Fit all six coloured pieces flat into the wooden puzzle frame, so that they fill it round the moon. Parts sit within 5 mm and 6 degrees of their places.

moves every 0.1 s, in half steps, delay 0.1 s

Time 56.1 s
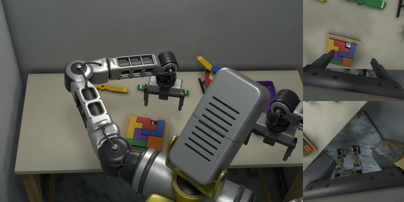C551 R597790444500600500590500456110e653747400 L524828514500600500599500486110e456768492

hold
hold
hold
hold
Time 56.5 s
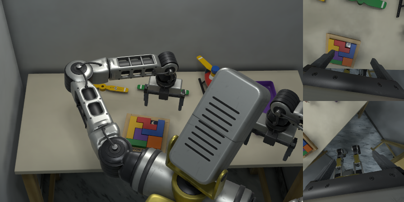C551 R597790444500600500590500456110e653747400 L524828514500600500599500486110e456769492

hold
hold
hold
hold
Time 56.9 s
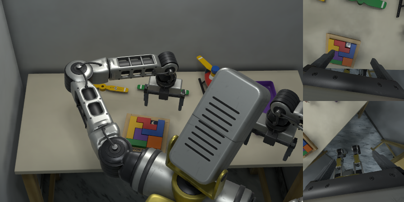C551 R597790444500600500590500456110e653747400 L524828514500600500599500486110e456769492

done
